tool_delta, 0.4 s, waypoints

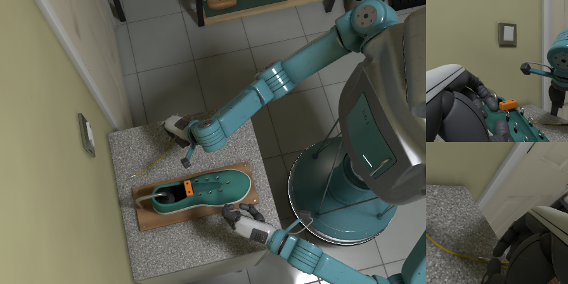R -130 1349 461, -12 99 -5, -70 -5 72, 0, tips 18 37 106, 19 57 108, 6 43 74. L 38 1254 246, -39 60 70, 89 45 11, 7, tips 18 -31 107, 18 -62 108, 6 -43 74. Base. Camera 1400, -1 95 32, 100 2 0

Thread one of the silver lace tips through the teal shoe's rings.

R547493519511518470500t500504500i500495499m500500500 L500500500500500500501t500500500i500500500m500500500
